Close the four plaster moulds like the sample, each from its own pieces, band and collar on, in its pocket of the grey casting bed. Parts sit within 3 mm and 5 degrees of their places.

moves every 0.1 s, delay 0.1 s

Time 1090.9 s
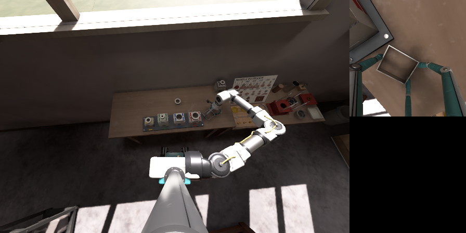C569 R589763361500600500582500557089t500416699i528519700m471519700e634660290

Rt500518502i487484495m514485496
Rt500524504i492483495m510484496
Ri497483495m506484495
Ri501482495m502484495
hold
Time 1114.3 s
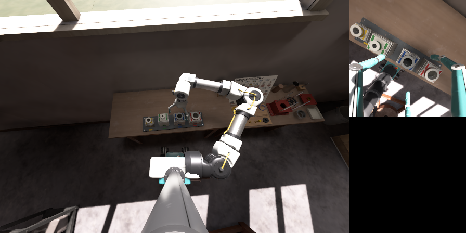C569 R511707339499600500599501510148t500419700i570540699m431540699e598636326

done
